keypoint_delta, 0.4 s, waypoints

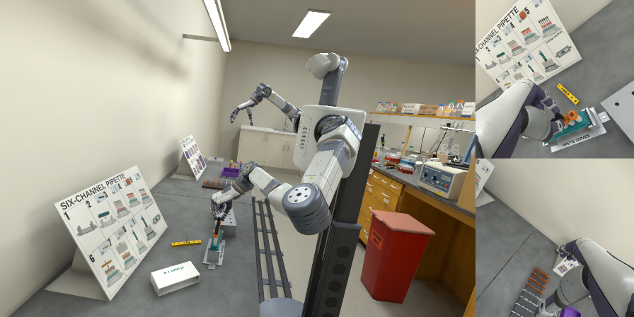R 36 103 1436, 0 100 0, -100 0 -2, 96, tips 15 -12 123, 21 106 124, 4 106 125, -13 107 122, -28 104 102. L -20 433 867, -1 100 1, 100 1 7, 3, tips 15 -34 124, 16 -60 125, 6 -45 64, -10 -42 58, -21 -41 52. Base. Camera 565, 3 22 98, 99 -12 0

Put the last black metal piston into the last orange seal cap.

R500501500 L495480549510500498496501497t500505500i500496500m500501504r500501502l500501502 B500500499
